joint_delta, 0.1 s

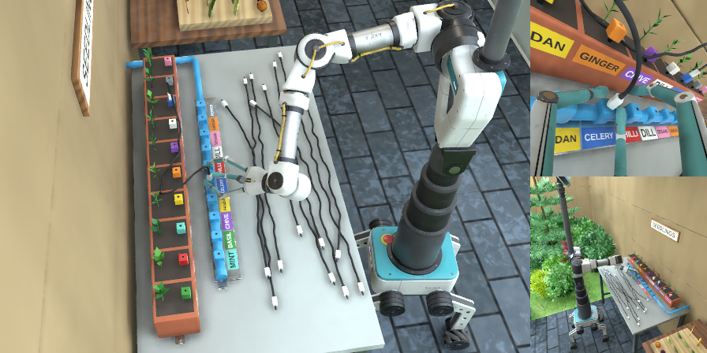R joints 89 -8 -124 73 -147 91 25, 706 17 867, 84 -41 -35, -37 -91 18, 33, tips 0 -24 200, 21 12 200, -16 14 199. Torso joints 361. Base. Camera 544 1156 2294, 0 -62 -78, -100 0 0

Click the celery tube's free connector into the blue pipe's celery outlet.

R503501509521499518533499t500502499i497498500m496496501 B500500500
